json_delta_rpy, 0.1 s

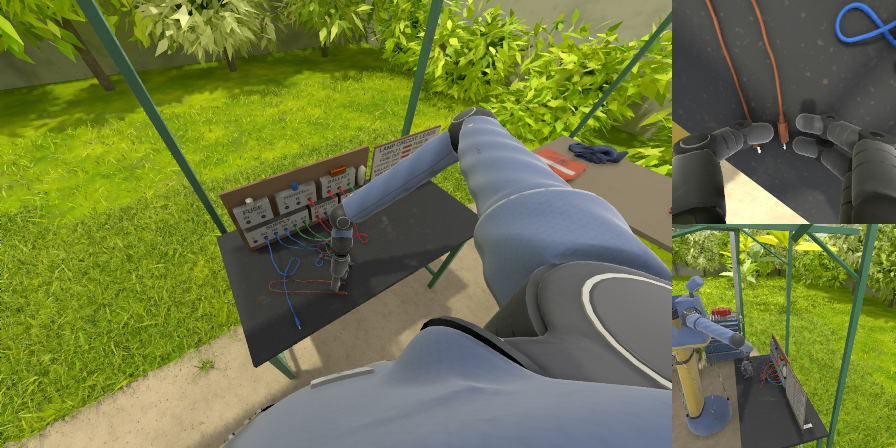R 537 -227 21, -4 5 -100, 73 -68 -7, 24, tips 0 -24 159, 15 23 160, -15 22 160. Base. Head -23 49. Camera 129 -38 914, 60 -26 -76, -40 -92 0

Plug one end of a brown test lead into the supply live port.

{"arm": {"position": {"x": 0.9, "y": 0.3, "z": -4.9}}}
